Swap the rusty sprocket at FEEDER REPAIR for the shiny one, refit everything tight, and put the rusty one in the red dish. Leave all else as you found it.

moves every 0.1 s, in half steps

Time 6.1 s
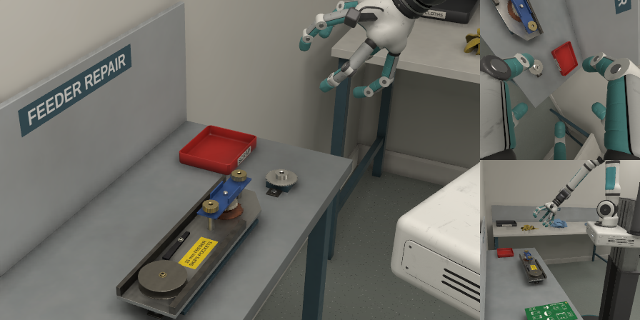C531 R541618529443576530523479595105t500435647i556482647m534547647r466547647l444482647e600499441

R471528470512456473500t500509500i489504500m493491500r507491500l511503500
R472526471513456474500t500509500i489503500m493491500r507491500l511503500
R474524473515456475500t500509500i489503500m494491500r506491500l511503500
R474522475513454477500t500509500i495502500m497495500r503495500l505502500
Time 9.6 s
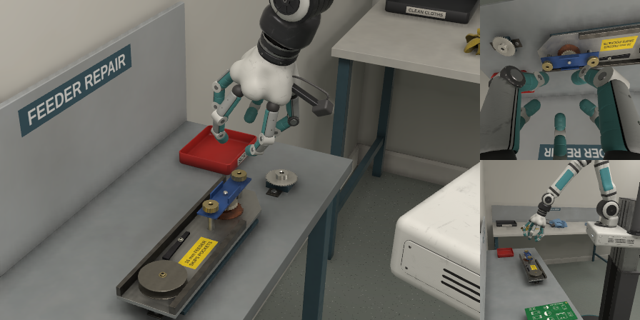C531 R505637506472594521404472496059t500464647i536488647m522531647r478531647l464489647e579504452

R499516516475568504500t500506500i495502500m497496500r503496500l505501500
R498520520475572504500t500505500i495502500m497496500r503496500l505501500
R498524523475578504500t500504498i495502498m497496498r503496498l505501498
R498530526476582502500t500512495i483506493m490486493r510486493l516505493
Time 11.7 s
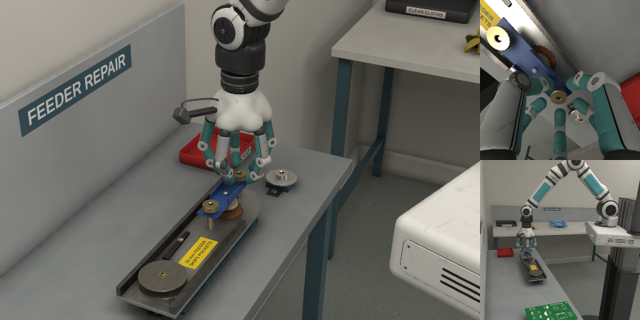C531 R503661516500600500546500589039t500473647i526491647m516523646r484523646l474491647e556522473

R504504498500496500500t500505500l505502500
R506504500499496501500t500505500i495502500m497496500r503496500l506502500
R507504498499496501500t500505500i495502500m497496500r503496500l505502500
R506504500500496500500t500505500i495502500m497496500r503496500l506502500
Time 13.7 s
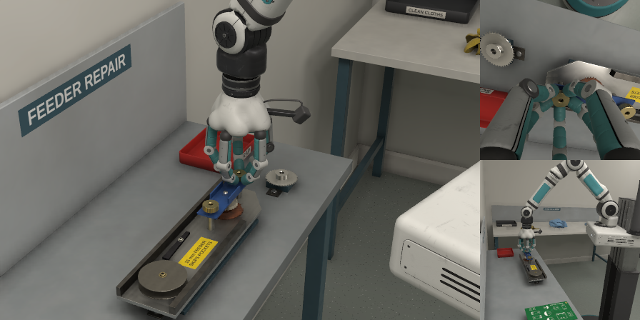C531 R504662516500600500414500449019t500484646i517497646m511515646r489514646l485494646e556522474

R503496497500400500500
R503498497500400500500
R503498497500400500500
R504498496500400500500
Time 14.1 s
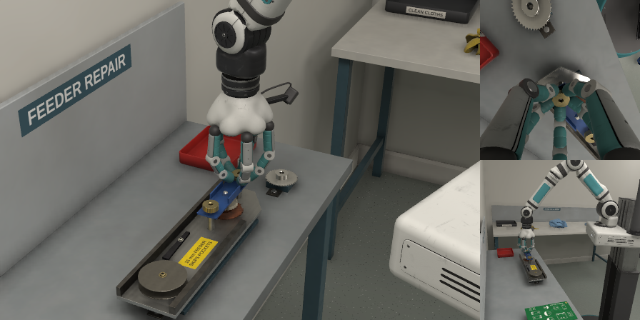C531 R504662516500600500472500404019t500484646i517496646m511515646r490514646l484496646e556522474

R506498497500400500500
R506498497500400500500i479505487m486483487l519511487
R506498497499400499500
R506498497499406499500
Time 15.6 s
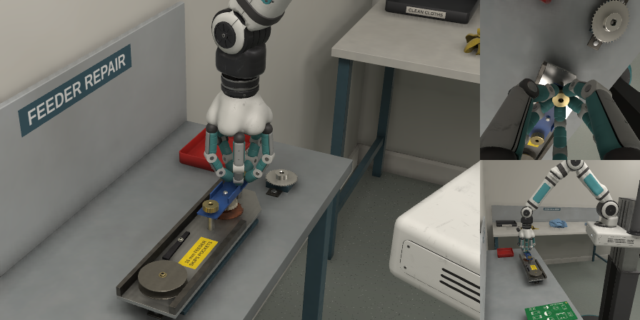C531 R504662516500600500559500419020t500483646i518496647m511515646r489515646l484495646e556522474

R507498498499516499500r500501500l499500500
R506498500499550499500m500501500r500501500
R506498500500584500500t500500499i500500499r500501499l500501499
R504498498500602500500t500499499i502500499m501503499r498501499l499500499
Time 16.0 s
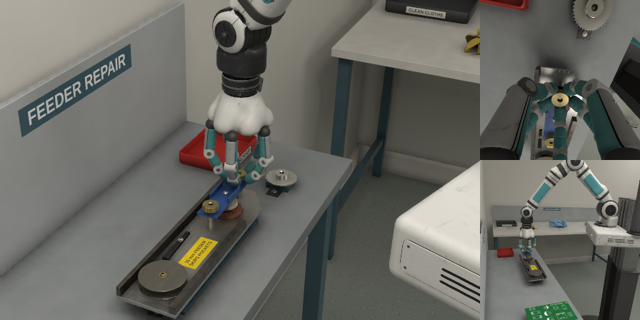C531 R504662516500600500527500404023t500481647i519496647m512516647r489516646l481496647e556522474

R503498500500604500500t500497499i504499500m502503500r497503499l498499499
R503500500500604500500t500497499m502502500l498498499
R503498500500604500500r499501500
R503498500500604500500t500499500l500499500
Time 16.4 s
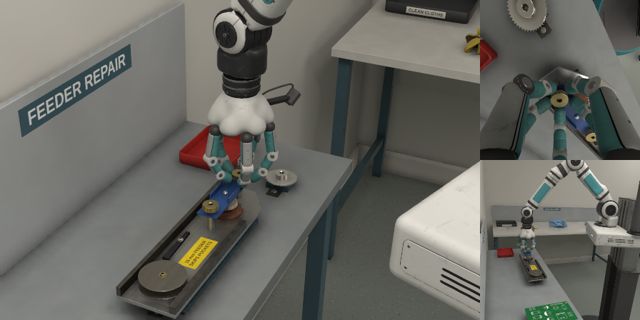C531 R504662516500600500451500413029t500478645i522495647m514518646r486519645l479494646e556522474

R503498500500604500500l500499500
R503500500500602500500
R503498500500602500500t500500501i500499500r500500501l499499501
R503498500500604500500r500501501l499499500
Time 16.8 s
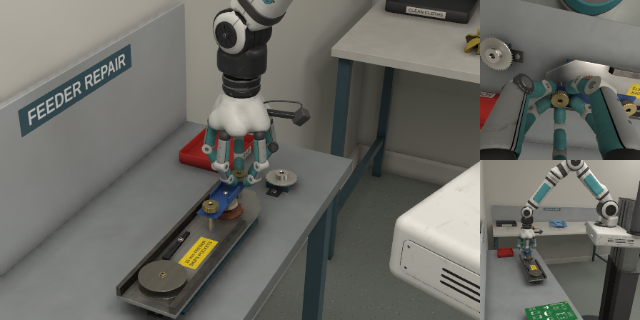C531 R504662516500600500404500472029t500477646i523494647m514518646r486518646l479494646e556522474

R503498500500604500500t500499501
R503498500500604500500i500499500
R501498501500604500500l499500500
R501498501500604500500
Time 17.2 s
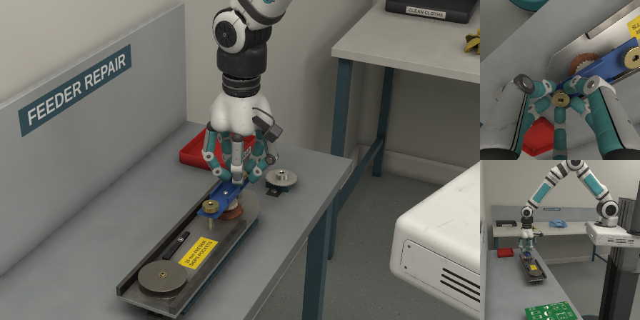C531 R504662516500600500412500548030t500477647i522493646m514518646r486519646l478493646e556522474

R503498500500604500500
R504498498501604501500
R504498498501602501500
R503498500500602500500
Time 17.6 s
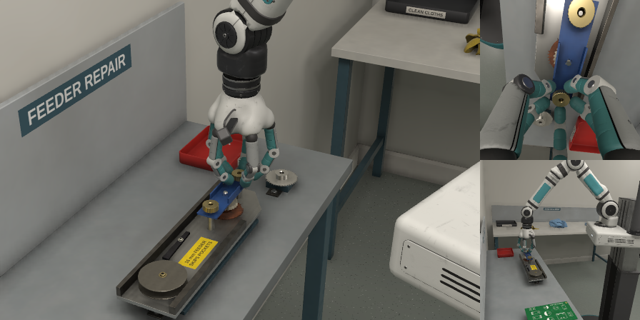C531 R504662516500600500472500596030t500477647i522493646m514518646r486519646l478493646e556522474

R501498501499604501500
R501500501500604500500
R503498500500604500500
R504498498500604500500
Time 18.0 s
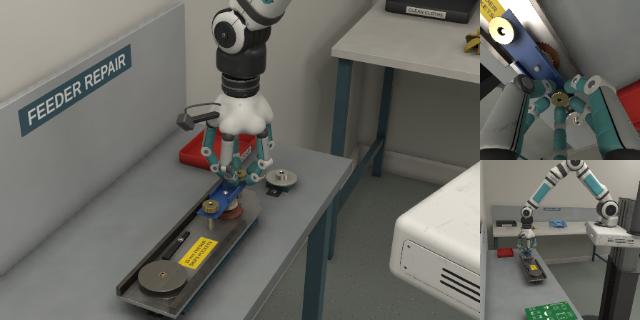C531 R504662516500600500548500588030t500477647i522493647m514518646r486519646l478493646e556522474

R504498498500604500500
R503498500500602500500
R501498501501602501500
R503498500501604501500
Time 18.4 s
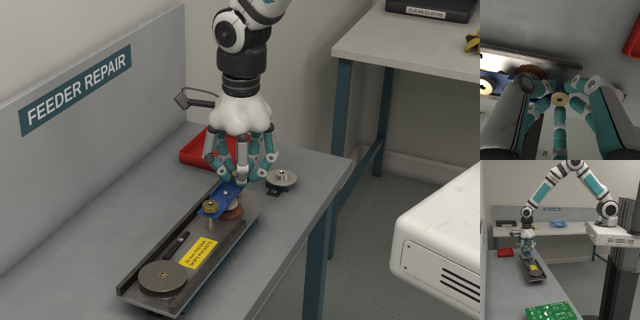C531 R504662516500600500596500529030t500477647i522493647m514518646r486519646l478494646e556522474

R503498500500604500500
R503498500500604500500
R503498500500576500500
R503498500500534500500
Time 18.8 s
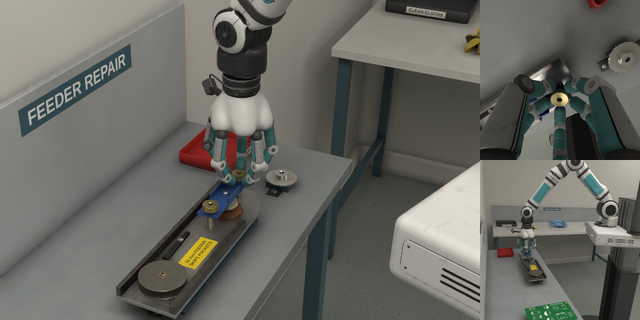C531 R504662516500600500592500460030t500477647i522493647m514518646r486519646l478493646e556522474

hold
hold
Rt500502500i498500500m499499500r501499500l501500500
R501500499500496500500t500505500i495501500m497497500r503496500l504501500
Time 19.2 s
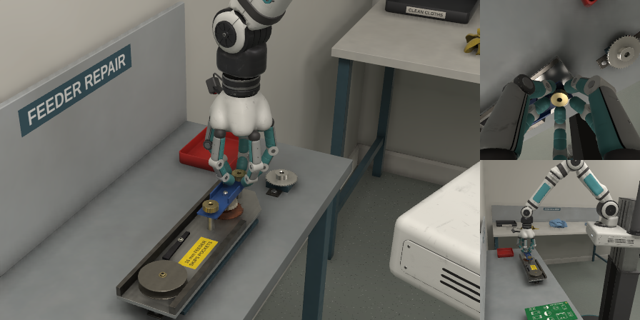C531 R504662516500600500590500457029t500478647i522493647m513518646r487518647l478493646e556522474

R501500499500486500500t500505500
R503498500500474500500t500505500i495502500m497497500r503496500l504501500
R504498501500444500500i499500500m498496500r503496500l504501500
R504498498500414500500t500500499m501500500r500499499l504501500
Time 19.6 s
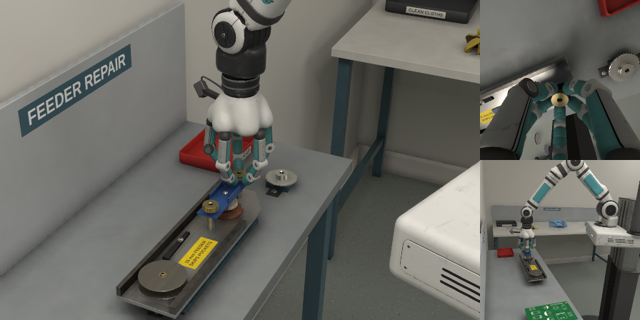C531 R504662516500600500599500488021t500481648i519495647m510516647r489515647l481494647e556522474

R504498498499400501500t500504498i495501498m499497498r503497498l503501498
R503498500499398501500t500508496i490503495m496493495r506494495l507503495
R503498500500398500500t500511495i486505492m493489493r508490493l510504493
R503498500500396500500i487504493
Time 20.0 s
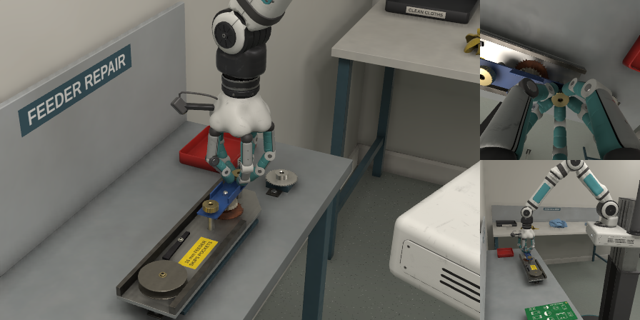C531 R504662516500600500580500561020t500482647i518495646m510515646r490514646l483495645e556522474

R503496500500396500500l510503495
R503496500500398500500
R503496500500398500500i488504494
R503496500499398501500
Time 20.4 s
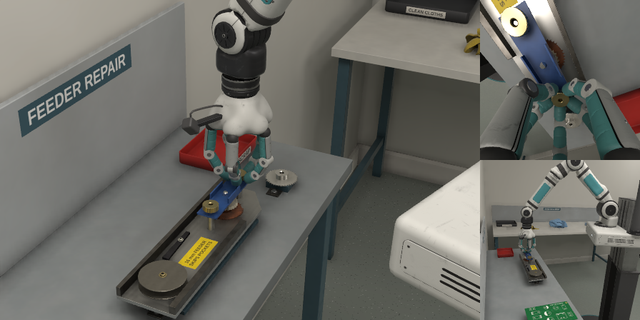C531 R504662516500600500515500599020t500483647i517495646m510516646r490514646l483495646e556522474

R503496500499396501500
R503498500500396500500
R503498500500398500500
R503496500500398500500
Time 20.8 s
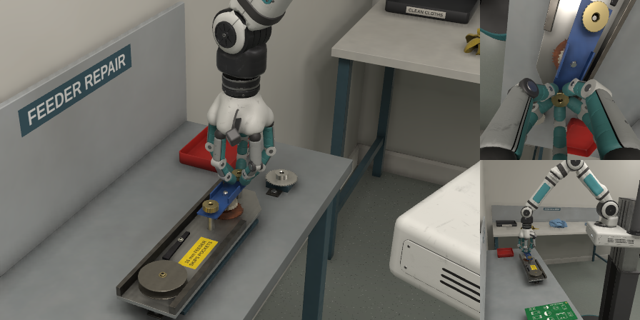C531 R504662516500600500441500581020t500483647i517495646m510516646r489514646l483495646e556522474

R503496500500398500500
R503496500500398500500
R503496500500396500500
R503498500500396500500
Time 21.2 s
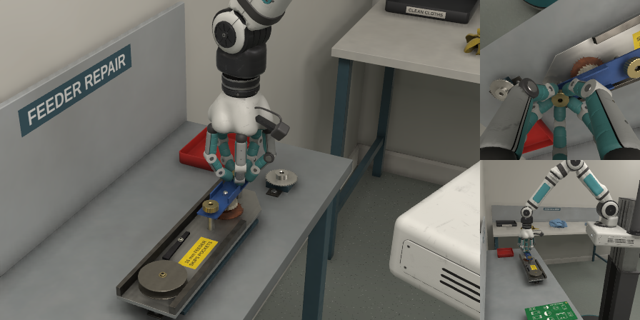C531 R504662516500600500401500516020t500483647i517495646m510516646r489514646l483495646e556522474

R504498498500398500500
R504496498500398500500
R504496498500398500500i489504494m496488494r508491494
R503498500500398500500
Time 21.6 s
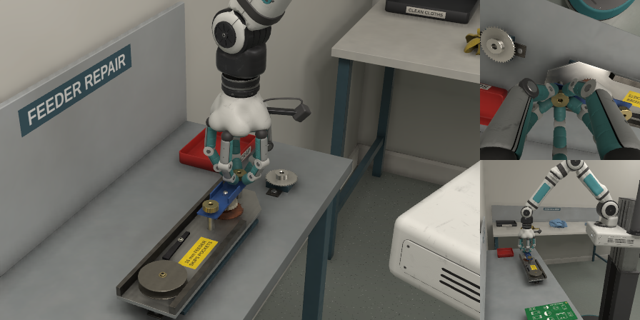C531 R504662516500600500418500443020t500483647i517496646m510515646r489514646l483495646e556522474

R504496498500396500500
R504496498500396500500
R504498498500398500500
R504498498499398501500
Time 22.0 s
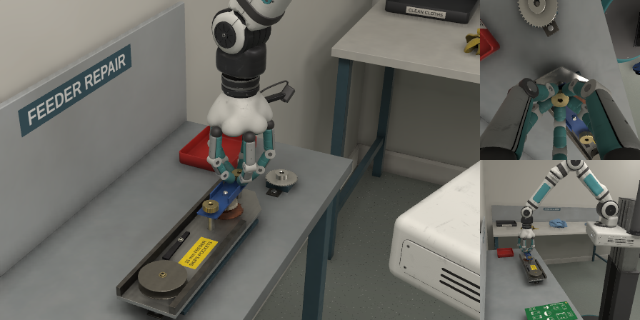C531 R504662516500600500481500402019t500482647i517495646m510515646r489514646l483495646e556522474

R504496498499396501500
R504496498500398500500
R504498498500398500500
R504498498500424500500
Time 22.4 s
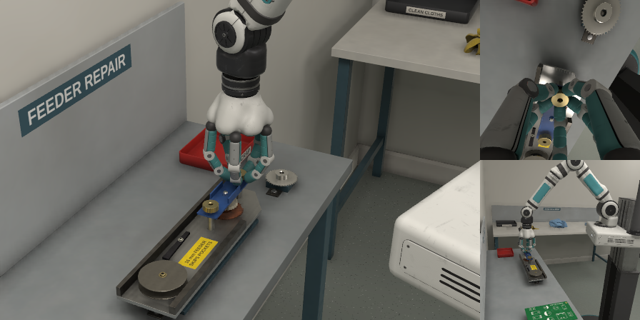C531 R504662516500600500553500415019t500482647i517495646m510515646r490514646l483495646e556522474

R503496500500466500500
R503496500500492500500
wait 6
Rt500507496i493504496m497492496r506494496l507502496
R503496500500502500500t500502499i498501499m499498499r502498499l502501499
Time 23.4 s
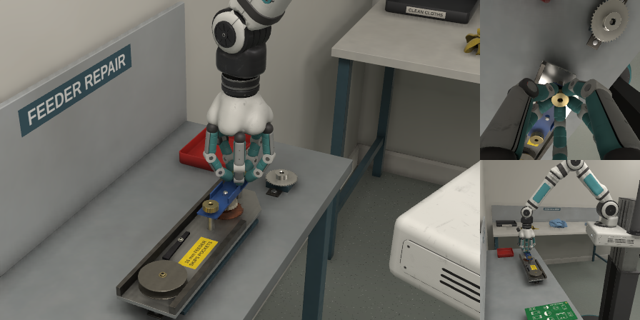C531 R504662516500600500560500420020t500482647i518495647m510515646r490514646l483495646e556522474

R503496500500506500500t500499500i501500500m500501500r499500500l499500500
R503496500500516500500r499501500
R503496500500550500500t500499500m501500500l499500500
R503496500500584500500i501500500m501501500l499499500
